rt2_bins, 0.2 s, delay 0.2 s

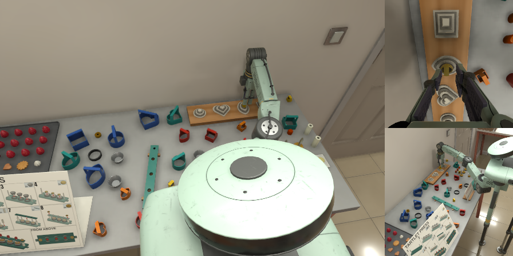R 824 -310 95, 0 0 -100, -100 2 0, 30. Base. Camera -55 132 969, 64 -13 -76, -18 -98 1

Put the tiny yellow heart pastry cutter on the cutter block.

0 95 117 128 129 127 109 191 128 128 128
